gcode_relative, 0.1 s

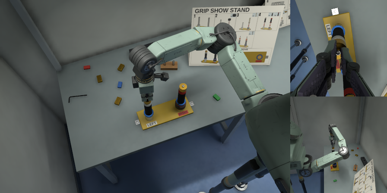R 495 371 1025, 0 1 -100, 98 -21 0, 7. Base. Camera 34 483 1893, 47 -11 -88, -33 -94 -6

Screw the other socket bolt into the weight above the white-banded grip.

G91 G1 X0.1 Y-0.2 Z0.5 A0.0 B0.0 C-9.7 S6.4
